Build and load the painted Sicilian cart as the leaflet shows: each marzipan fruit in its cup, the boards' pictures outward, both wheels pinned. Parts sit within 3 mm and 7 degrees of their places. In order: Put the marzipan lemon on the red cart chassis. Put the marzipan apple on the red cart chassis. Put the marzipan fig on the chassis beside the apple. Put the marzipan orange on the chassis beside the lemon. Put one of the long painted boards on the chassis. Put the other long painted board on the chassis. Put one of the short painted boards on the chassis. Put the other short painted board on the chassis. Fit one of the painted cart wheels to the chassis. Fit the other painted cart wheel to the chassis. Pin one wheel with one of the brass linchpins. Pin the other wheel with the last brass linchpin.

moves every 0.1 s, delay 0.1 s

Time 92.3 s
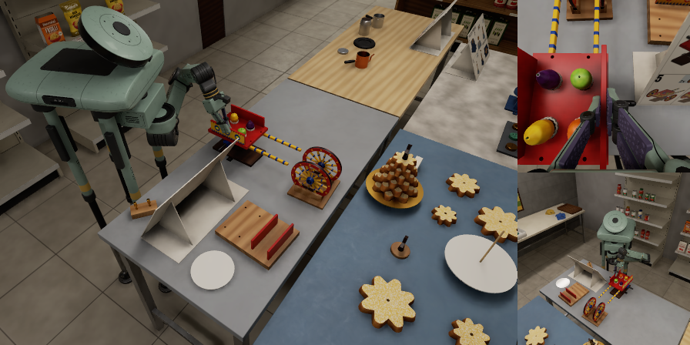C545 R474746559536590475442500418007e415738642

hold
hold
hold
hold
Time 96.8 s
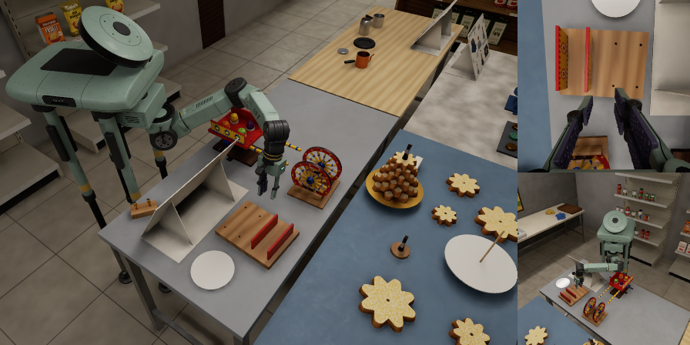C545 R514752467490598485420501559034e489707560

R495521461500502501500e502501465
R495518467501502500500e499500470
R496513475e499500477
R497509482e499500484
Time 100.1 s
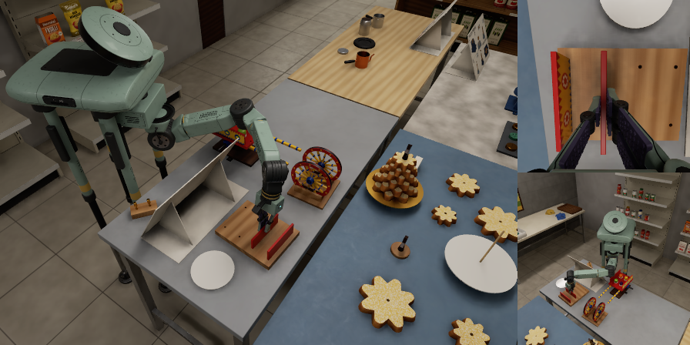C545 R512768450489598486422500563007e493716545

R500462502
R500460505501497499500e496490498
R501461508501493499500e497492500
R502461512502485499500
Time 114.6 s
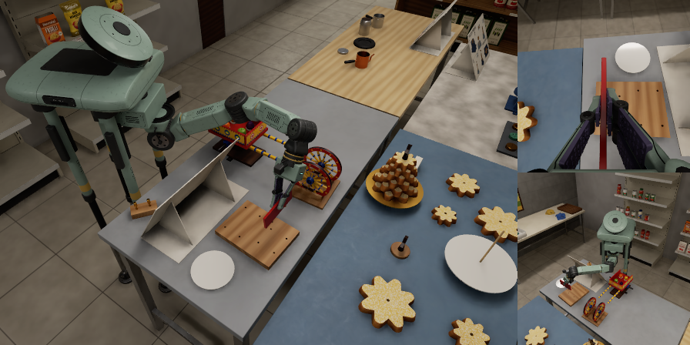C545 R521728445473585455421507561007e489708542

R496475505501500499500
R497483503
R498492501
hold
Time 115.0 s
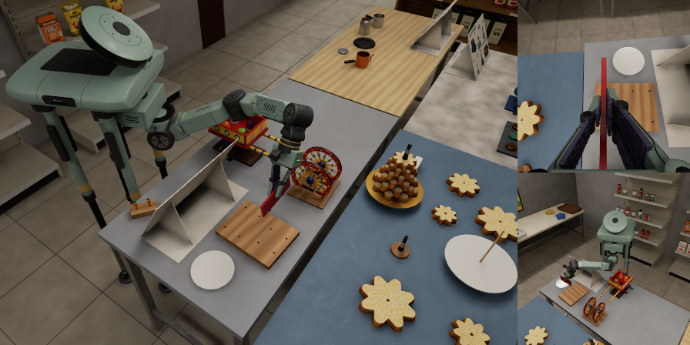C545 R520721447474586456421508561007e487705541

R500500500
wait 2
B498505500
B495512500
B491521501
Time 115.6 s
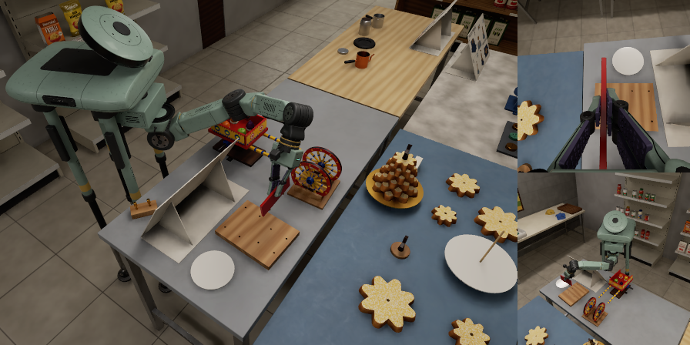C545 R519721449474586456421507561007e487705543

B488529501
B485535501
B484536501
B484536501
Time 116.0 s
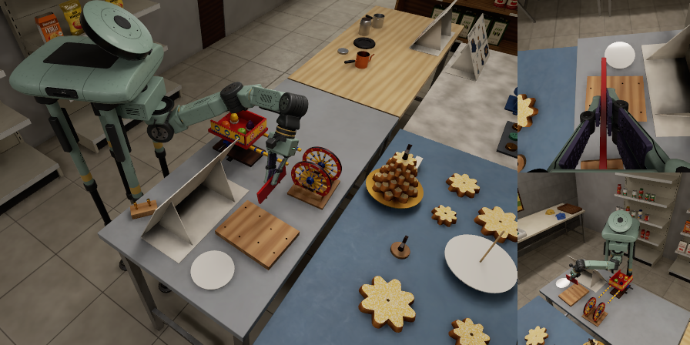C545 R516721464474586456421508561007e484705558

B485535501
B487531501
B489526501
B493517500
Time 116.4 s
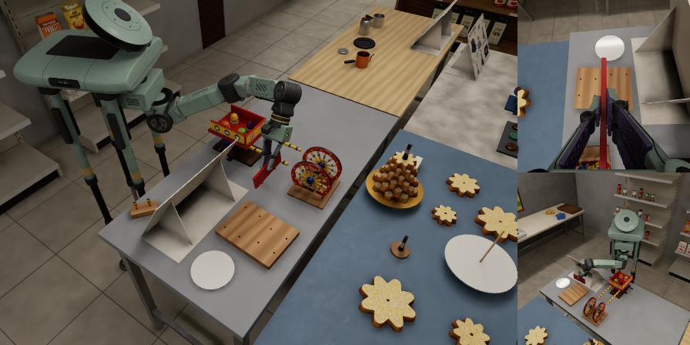C545 R513720479474586456421508560007e481705573

B497508500
B500504500
B501507500
B501514500
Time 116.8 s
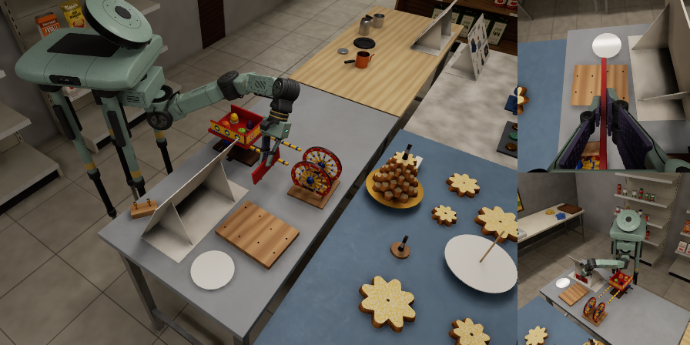C545 R513721482474586456421507561007e481705576

B502521500
B503527500
B504532500
B504536500
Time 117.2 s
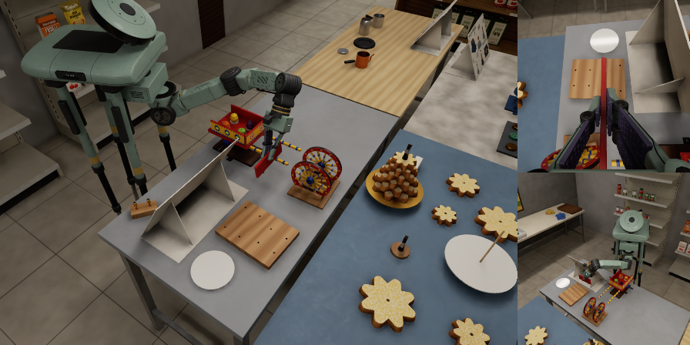C545 R516721493474586456421507561007e484705587

B504539500
B504540500
B504541500
B504540500
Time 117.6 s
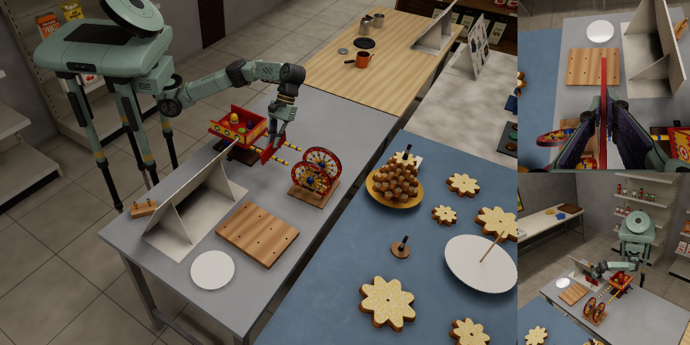C545 R521721509474586456421507561007e488705603

B504539500
B504536500
B504531500
B503526500
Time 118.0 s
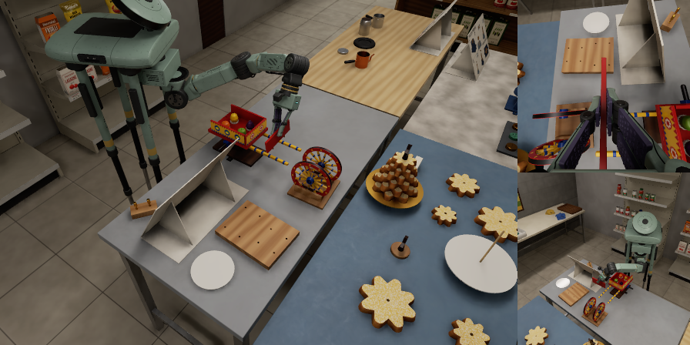C545 R526721524474586456421508560007e493705618

R500500499 B502521499
B501514500
B501507500
hold
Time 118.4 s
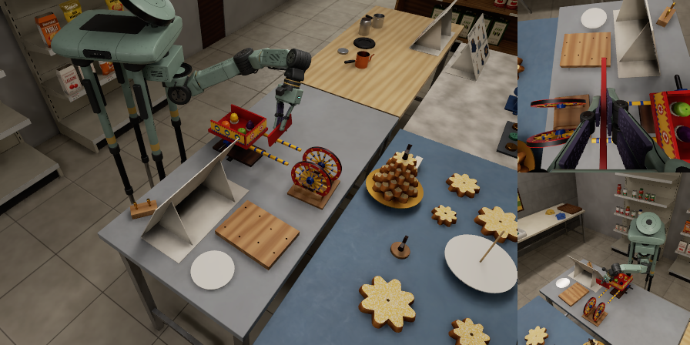C545 R528720531474586456421508561007e495705624

hold
hold
hold
hold
hold
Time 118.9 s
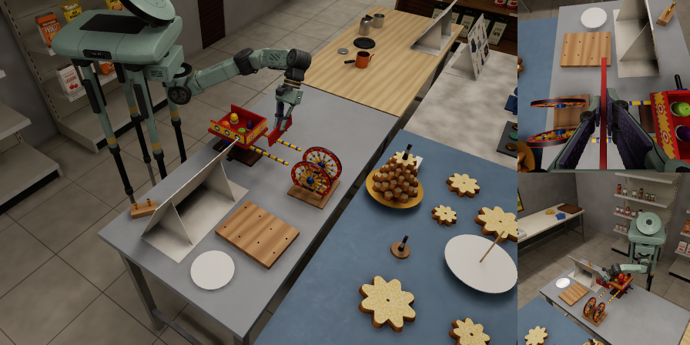C545 R528721530474586456421507561007e495705624

R499500501
R494500505500500499500e502502511
R488500511501499496500e504504522
R481498519502498493500e504504534
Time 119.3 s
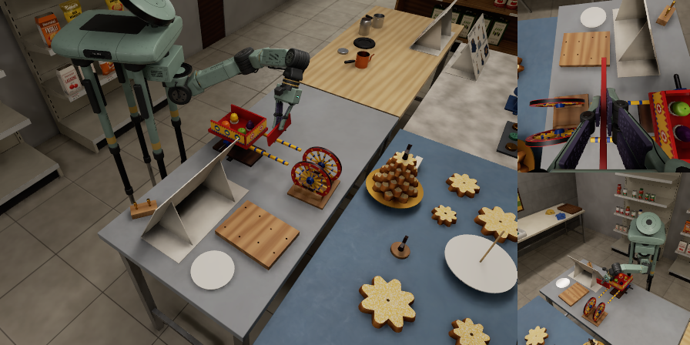C545 R525721532477587456421509560007e496706629

R475496525502498489500e502503541
R468493531503497484500e500504543
R464491535504496480500e496500541
R462488536505495478500e493496535
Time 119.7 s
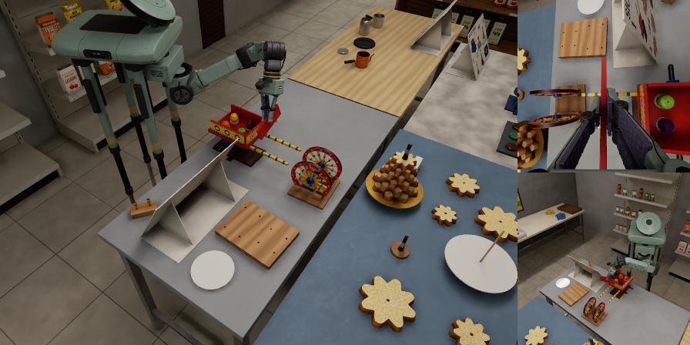C545 R512718545500591459422526557007e495706647

R461487537506495479500e487487531
R462487537506495483500e482480528
R461487538506496486500
R460488537505497492500
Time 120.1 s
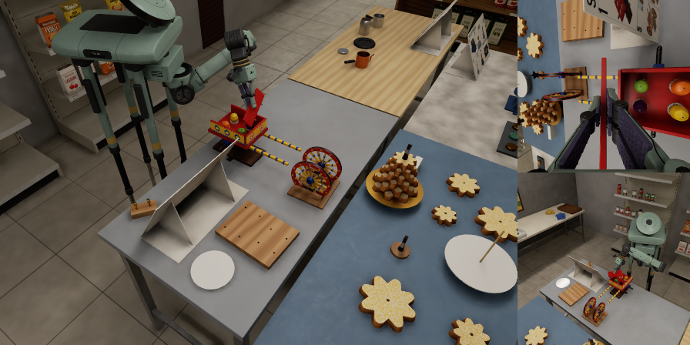C545 R496712561529590466427543553007e488700661

R460490536504498498500
R459492537502499504500
R459496537500500510500
R459501537498501516500e495515527
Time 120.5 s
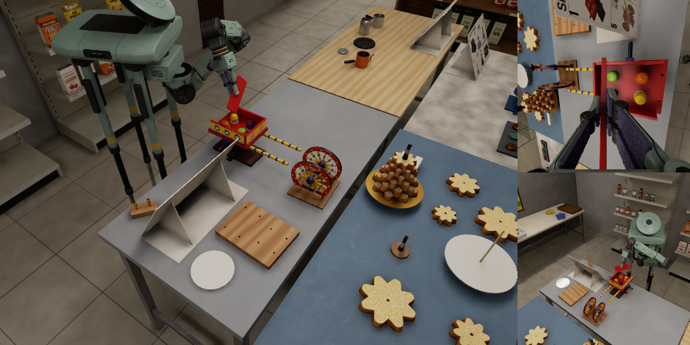C545 R478709577527591468425541552007e483699671

R460508536496503521500e498525530
R467520530495504524500
R476531521493505525500
R487542512492505525500
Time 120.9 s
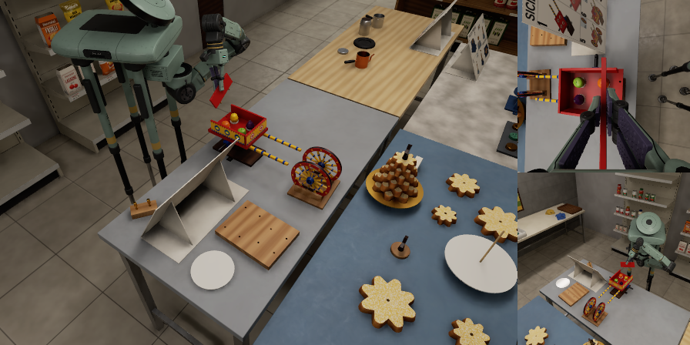C545 R464717589498592460418521553007e485715684

R495547504492505524500
R500545499494504520500
R503537496495503514500
R503527497497502509500
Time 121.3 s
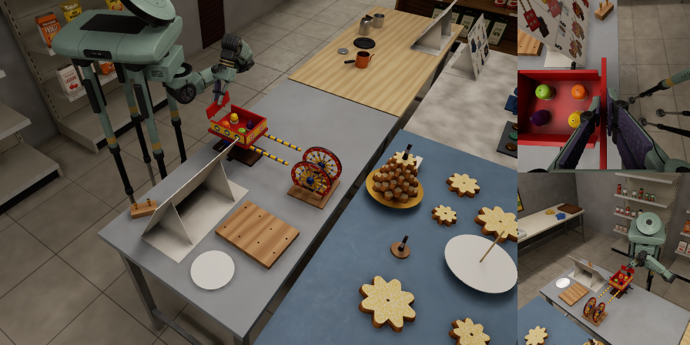C545 R464736589470582452418503557007e488743689

R503519498498501505500
R502509499
R501502500500500501500
R500500500
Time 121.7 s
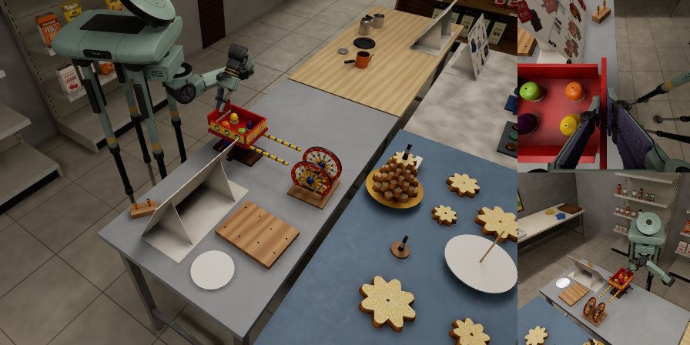C545 R465741589465580451418500558007e488750689

hold
hold
R501501499
R502503498500500499500
R503504497
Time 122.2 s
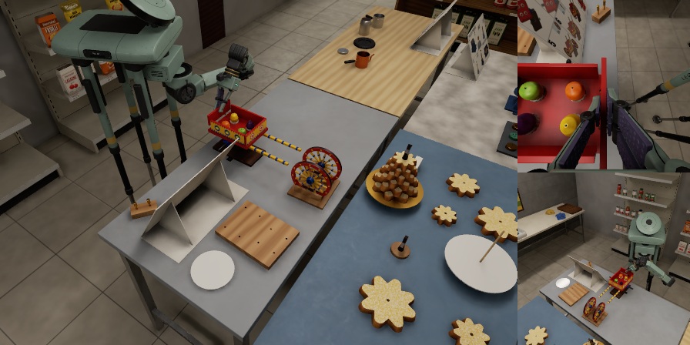C545 R465741589465580451418500558007e488750689

R502504498
R501504499
R501505500
R501505500
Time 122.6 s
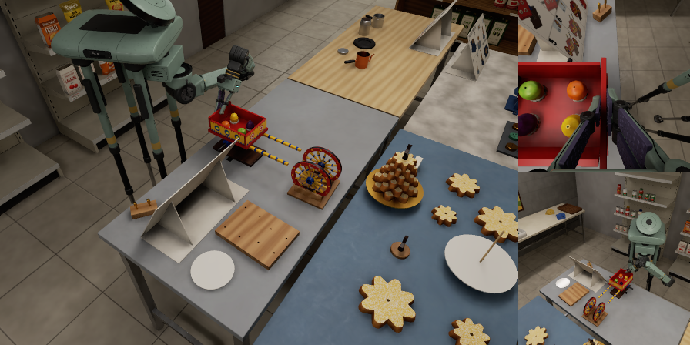C545 R466743588466580451418500558007e488751688

R500506500
R500506500
R500505500
hold
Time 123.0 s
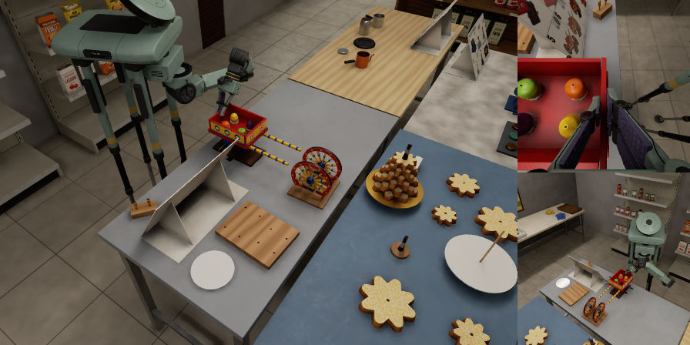C545 R466746588466580451418500558007e488753689

hold
R500500500500500500500
hold
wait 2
R500500500500500500511
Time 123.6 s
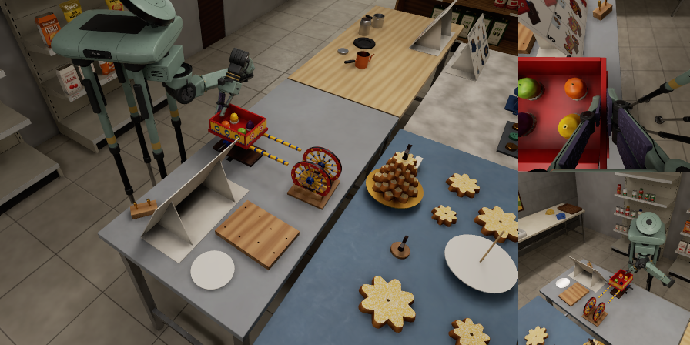C545 R466746588466580450418501558007e488754689

hold
hold
hold
hold
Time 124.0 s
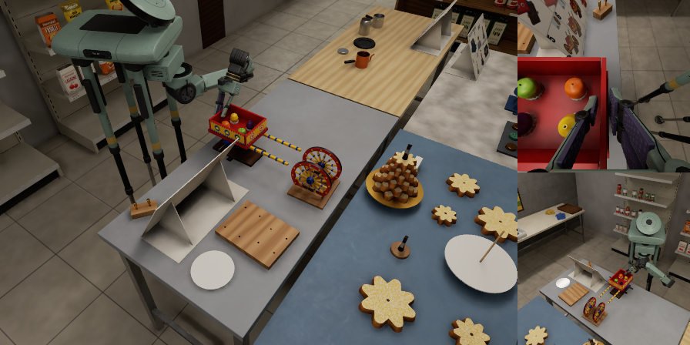C545 R466746588465580450418501558018e487754689

hold
R500492500501500500500
R500484499
R501478497502499499500
R505476495503497497500
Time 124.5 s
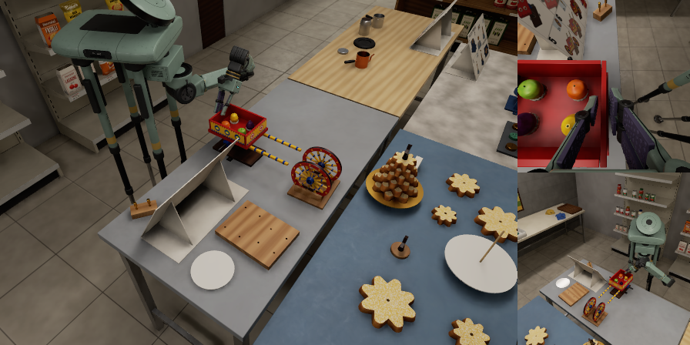C545 R466741588466580451418500557018e489747687

R512479489505493495500
R519482483507489492500
R527485475509484488500
R533487470510479484520
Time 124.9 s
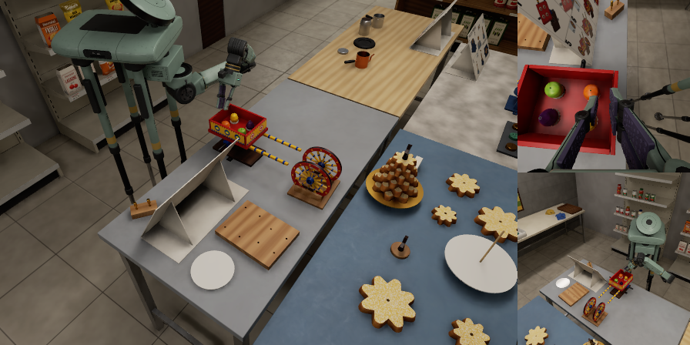C545 R472733582479587455412503547018e491728682

R538489465509474483500
R541490463506471483500e494446468
R543493462502469486500e506471460
R543495461497469490500e512488457
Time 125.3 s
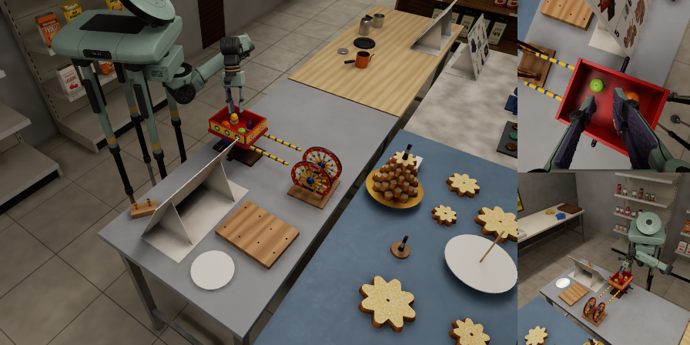C545 R488728567515593466403521513037e490707668

R543498459493469495500e516501458
R542500459490470500500e513503462
R541504460488472504500e513510465
R542507460487472507500e514517464
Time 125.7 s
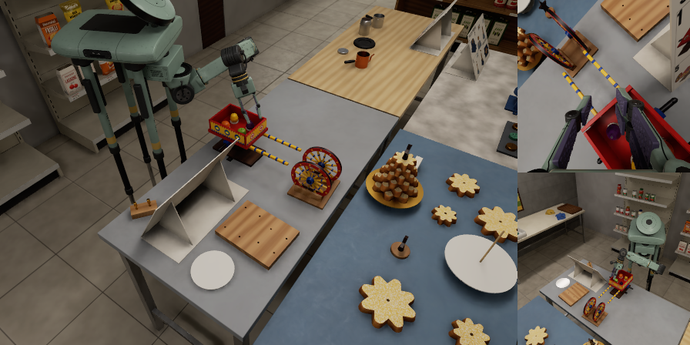C545 R506727550533589468408523468038e496708651

R542510460487473508500e512516464
R540511461489476508500
R540511460490477506500
R540512461492478504500
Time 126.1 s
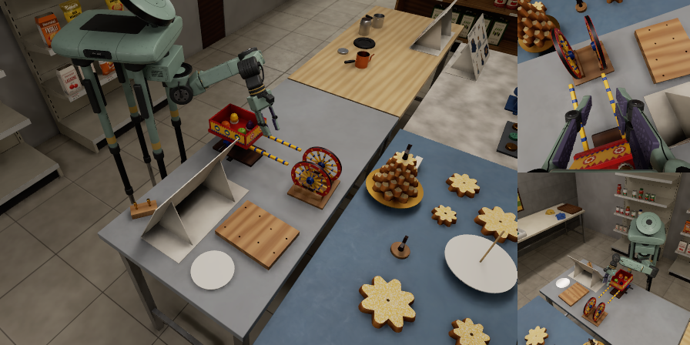C545 R523731533534588467425504434038e499712635

R541513461495481502500
R540512462497484500500
R538511464499490499500
R532510469501496498500
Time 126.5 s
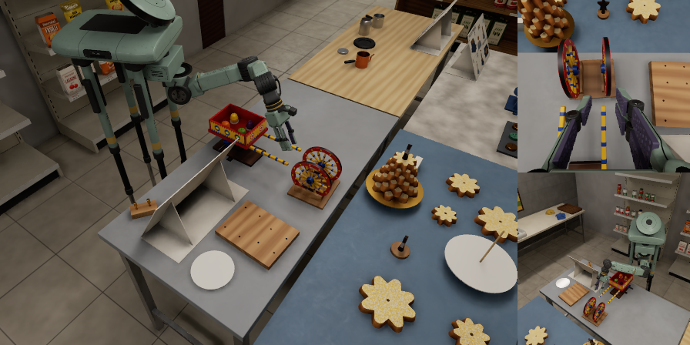C545 R540735517539587471445498417038e497713615

R525509476
R516507484500499499500
R509504492
R503502497500500499500
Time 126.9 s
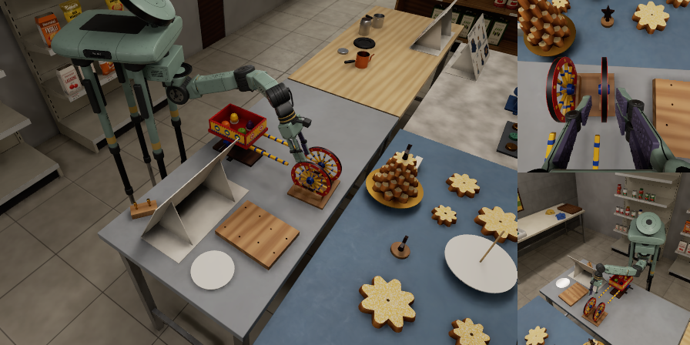C545 R549738508541588474447499415038e494715604

R501501500
hold
hold
R500501500
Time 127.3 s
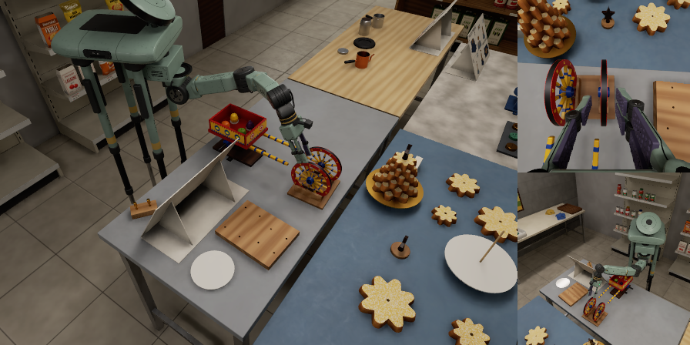C545 R550738508541587474447500415038e494715604

R500501500
hold
R500501500
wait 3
R500506500
R500513499
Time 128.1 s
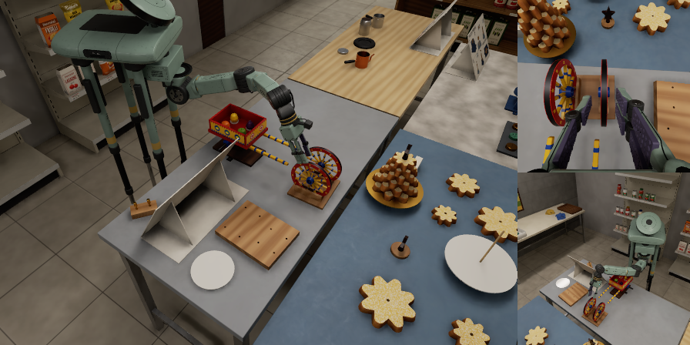C545 R550739508541587474447500415038e494715604

R500518499
R500519499500500499500
R500518500
R500515501
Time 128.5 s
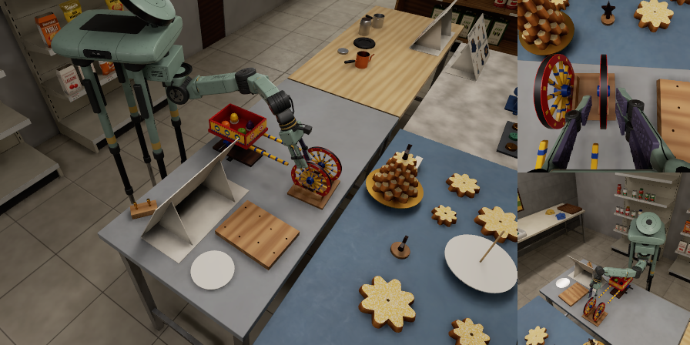C545 R550746507542587474447500415038e496719606

R500508500
hold
hold
R500500500500500500462
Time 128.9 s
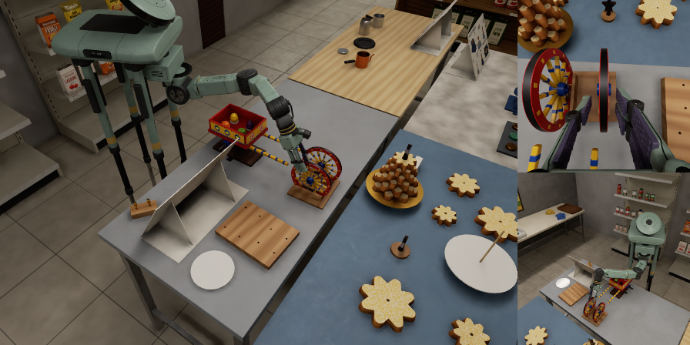C545 R550749508542587474447500415038e497720607

hold
hold
hold
hold
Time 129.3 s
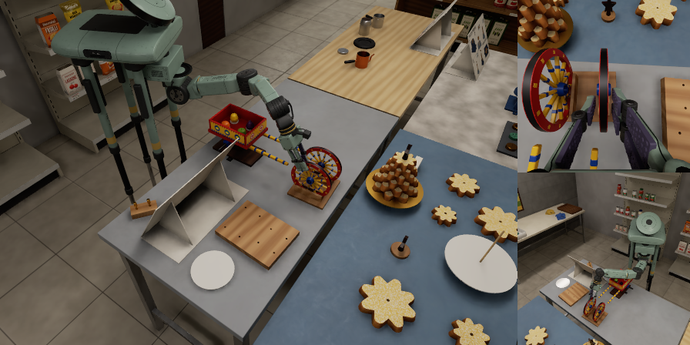C545 R550749508542587474447500415017e497720607

hold
hold
hold
hold
